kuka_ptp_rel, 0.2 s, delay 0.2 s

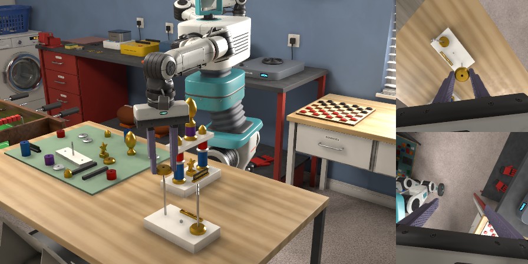R joints 105 6 68 127 65 97 43, 138 -507 1093, 0 0 -100, 0 -100 0, 128. L joints 73 142 -89 59 -73 88 -129, -151 751 1028, 0 1 -100, 72 69 1, 40. Torso joints 396. Base. Camera -684 1619 1506, 42 -84 -35, -90 -44 -1

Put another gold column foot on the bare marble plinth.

R: PTP_REL {A1 -0.05, A2 -0.03, A3 0.05, A4 0.06, A5 0.06, A6 -0.03, A7 0.00}
L: PTP_REL {A1 3.80, A2 -0.44, A3 -4.66, A4 0.44, A5 -1.45, A6 -3.57, A7 0.28}
L: GRIP(0.0)
